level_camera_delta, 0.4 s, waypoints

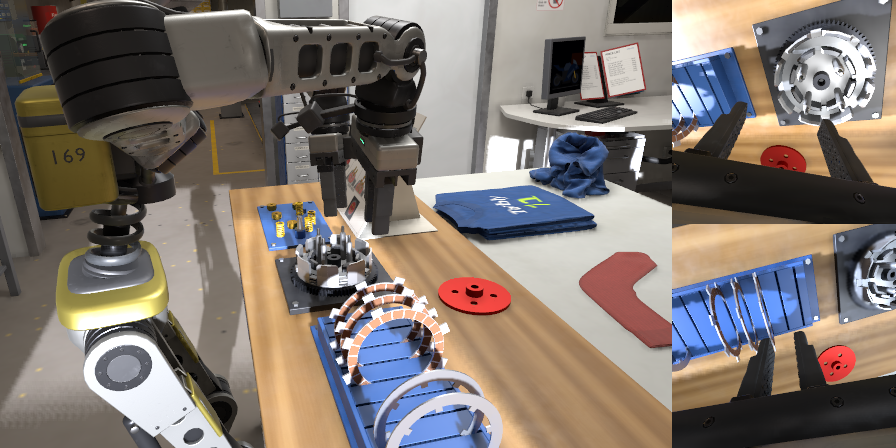R 47 242 616, -4 99 16, -23 -17 96, 22. L -5 303 838, 7 98 -19, 21 17 96, 74. Base. Camera 468, -1 37 93, 100 2 0

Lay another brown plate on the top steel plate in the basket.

R505559492481499495500 L500500500 B500500500
